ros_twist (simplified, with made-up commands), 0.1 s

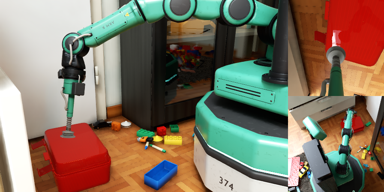R 357 577 166, -17 24 -95, 11 -96 -26, 40. Camera -382 798 548, 78 -53 -33, -56 -83 0

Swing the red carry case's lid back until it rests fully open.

twist: {linear: {x: 0.009, y: -0.009, z: -0.142}, angular: {x: 0.00, y: 0.00, z: 0.00}}
gripper: {position: 0.040}
